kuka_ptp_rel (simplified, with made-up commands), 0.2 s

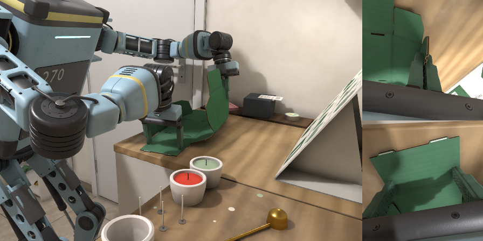R joints 84 20 -73 105 66 -90 -5, 435 -5 866, 2 21 -98, -99 11 0, 92. L joints 93 51 -61 88 84 -84 -64, 584 296 957, 18 -28 -94, 97 -10 22, 2. Torso joints 432. Base. Camera 679 -758 1185, -24 92 -30, 97 25 1

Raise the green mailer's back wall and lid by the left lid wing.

R: GRIP(92.4)
L: PTP_REL {A1 -3.02, A2 6.55, A3 2.11, A4 11.12, A5 -2.24, A6 5.97, A7 3.62}
L: GRIP(0.3)
